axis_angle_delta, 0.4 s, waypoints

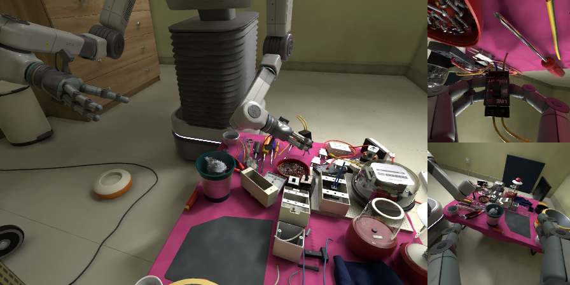R 699 -53 550, -18 89 -41, 93 29 21, 126, tips 0 -75 146, 12 74 147, -12 74 147. L 372 434 321, -27 83 -48, -90 -40 -18, 27, tips 0 22 130, 12 -23 131, -12 -21 130. Camera 1080 348 750, -79 -29 -55, -32 95 -4

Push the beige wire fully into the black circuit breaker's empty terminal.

right position: 0.0 0.0 0.0; rotation: -0.91 0.34 0.23 0.1
left position: 0.0 0.2 -0.2; rotation: -0.96 -0.28 -0.01 13.3; gripper: 1.2; thumb: 0.0 -1.9 -1.4; index: 0.0 1.4 -0.5; middle: 0.0 1.2 -0.4
